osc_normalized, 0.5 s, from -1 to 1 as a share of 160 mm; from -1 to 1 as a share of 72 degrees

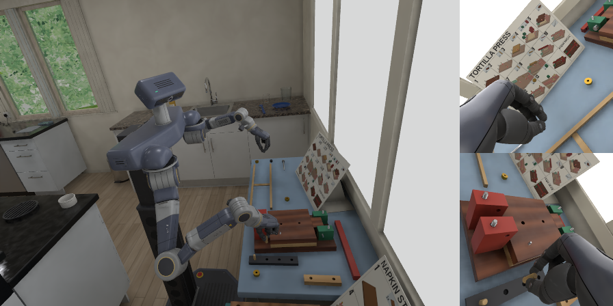R 435 -195 130, 1 0 -100, 71 71 0, 0, tips 15 36 124, 16 56 126, 6 45 65, -10 41 58, -22 41 53. L 414 360 243, 0 0 -100, -98 17 0, 0, tips 15 -44 124, 24 -53 125, 6 -51 126, -10 -41 61, -22 -40 55. Base. Camera 502 -967 887, -19 88 -43, 98 14 -13

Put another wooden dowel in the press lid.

[0.251, 0.572, 0.018, 0.017, -0.013, 0.001, 1.00, 0.000, 0.000, 0.000, 0.000, 0.000, 0.000, 0.000, 0.000, 0.000, 0.000, 0.000, 0.000, 0.000, 0.000, 0.000, 0.000, 0.000, 0.000, 0.000, 0.000, 0.000, 1.00, 0.000, 0.000, 0.000, 0.000, 0.000, 0.000, 0.000, 0.000, 0.000, 0.000, 0.000, 0.000, 0.000, 0.000, 0.000, 0.000, 0.000, 0.000]
